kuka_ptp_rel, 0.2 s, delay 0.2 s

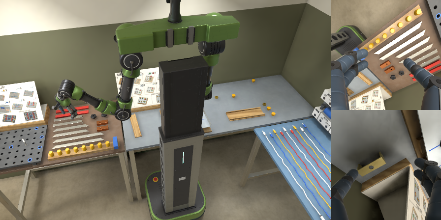R joints -2 0 89 -8 -57 -144, 514 -186 111, -5 25 -97, -88 45 16, 102, tips 0 -60 145, 12 59 147, -12 59 147. L joints 86 8 126 24 -100 153, 152 635 379, 0 0 -100, 67 74 0, 64, tips 0 41 145, 12 -40 146, -12 -40 146. Torso joints 836. Base. Camera -1062 320 1423, 71 -17 -68, -25 -97 -2

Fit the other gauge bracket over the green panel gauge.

R: PTP_REL {A1 -1.14, A2 1.04, A3 -1.89, A4 -0.41, A5 1.90, A6 -3.36}
R: GRIP(102.5)
L: PTP_REL {A1 0.05, A2 -0.01, A3 0.03, A4 0.04, A5 -0.02, A6 -0.02}
L: GRIP(64.0)
